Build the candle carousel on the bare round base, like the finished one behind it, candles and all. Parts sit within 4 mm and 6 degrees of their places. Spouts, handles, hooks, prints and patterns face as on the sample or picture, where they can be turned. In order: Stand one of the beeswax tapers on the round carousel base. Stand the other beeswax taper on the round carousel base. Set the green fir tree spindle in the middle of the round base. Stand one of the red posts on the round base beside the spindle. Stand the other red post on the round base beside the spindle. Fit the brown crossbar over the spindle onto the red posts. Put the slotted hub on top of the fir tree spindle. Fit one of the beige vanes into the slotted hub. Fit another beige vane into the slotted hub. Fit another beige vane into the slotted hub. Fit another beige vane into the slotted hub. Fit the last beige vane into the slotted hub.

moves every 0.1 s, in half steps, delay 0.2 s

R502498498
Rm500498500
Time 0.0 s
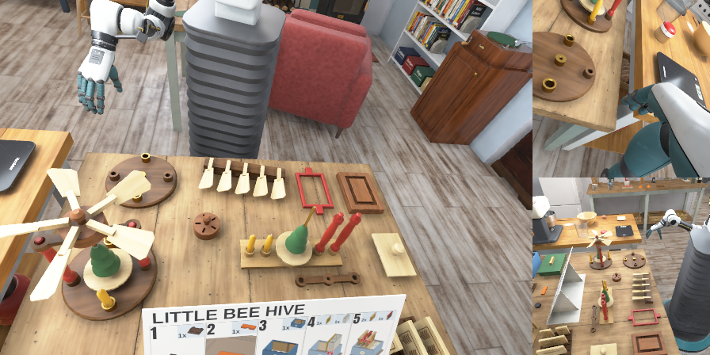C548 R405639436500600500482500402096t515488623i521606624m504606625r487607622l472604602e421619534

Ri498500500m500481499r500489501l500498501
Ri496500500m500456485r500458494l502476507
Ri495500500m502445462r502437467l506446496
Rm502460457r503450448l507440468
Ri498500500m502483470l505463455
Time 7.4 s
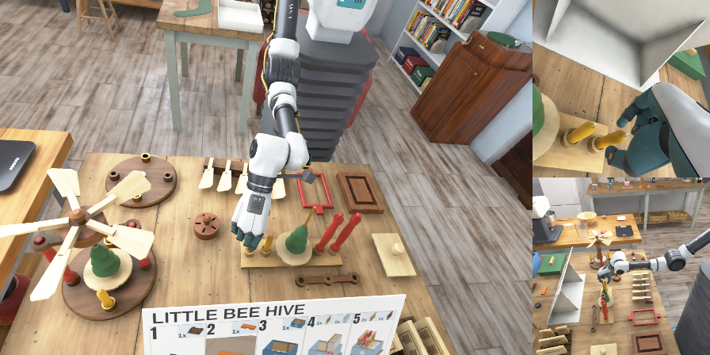C548 R518656340500600500482500402015t515526624i515568625m506544574r490540566l479539559e529603443

Ri500496500
Rt499504500i500496500
Rt500503500i501495500
Rt500504500i501495500
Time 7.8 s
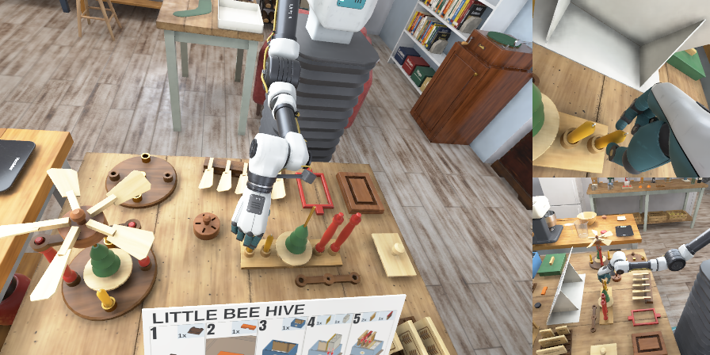C548 R518656340500600500482500402008t515530624i515563625m506544574r490540566l479539559e529603443

R502486502t501500500i500499500
R502474502t500504498i500496498m500500499r500500499
R502462502t501509497i501492497m500500497r500500497l501500497
R502460502t500510497i501491497
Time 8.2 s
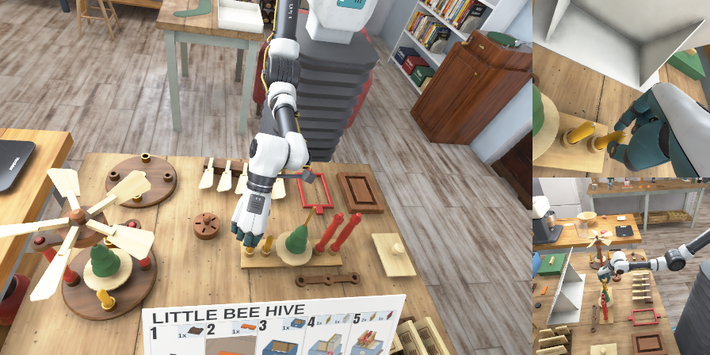C548 R518655340500600500482500402005t515532625i516560626m506544574r490540566l479539559e529603443

R502470502m500500497r500500497
Rm500500497r500500497l501500498
Rt501509497i501491497m500500497r500500497l500500498
Rt501510497m500500497r500500497l500500498
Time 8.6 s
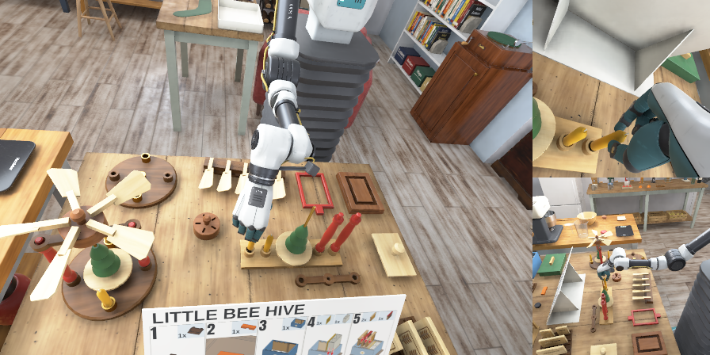C548 R518649340500600500482500402003t515533624i516559625m506544572r490540563l479539557e529603444

Rm500500497r500500497l500500498
R498496508500504500500m500500497l500501498
R492494516500512500500i502490497m500500497r500501498l500501498
R481492532502524500500
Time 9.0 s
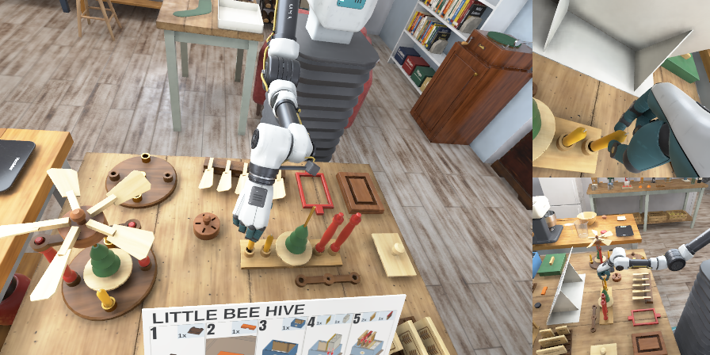C548 R518649340500600500482500402003t515533624i516559625m506544568r490540560l479539554e529603443

R469488549502534498500m500500497r500501499l500501499
R455482565502542496500
R444478575500546496500m500501498r499501499l500501499
R432478581500550498500
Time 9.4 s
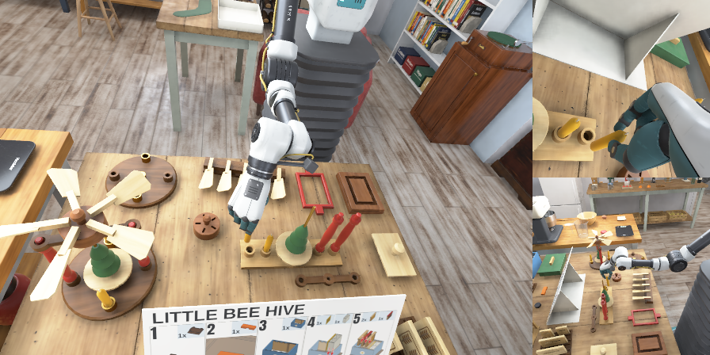C548 R514648345501600501468501405003t515533624i516559625m506544564r490541558l478541552e528606448

R422480584500550498500
R416480582500548500500t502510498r500502499
R406482582502550500500
R400484580502550500500
